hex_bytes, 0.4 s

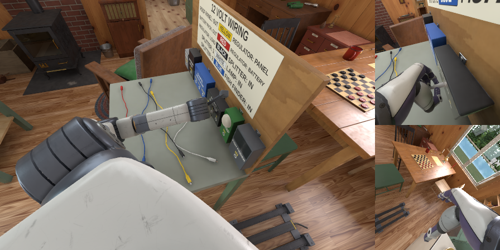R 615 55 -140, 0 100 0, 69 0 72, 96, tips 15 -12 123, 21 106 124, 4 106 125, -13 107 122, -28 104 102. L 99 541 491, 44 89 16, 33 0 -94, 1, tips 15 -35 105, 18 -57 108, 6 -45 62, -10 -43 56, -22 -42 51. Base. Head 44 52. Camera 617, 0 79 62, 100 0 0

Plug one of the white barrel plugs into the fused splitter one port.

80080080080080080000080080080080080080080080080080080080080080080077A7D97C6800800800FFF8008008008008008008008008008008008008008008008027FF7FD800800
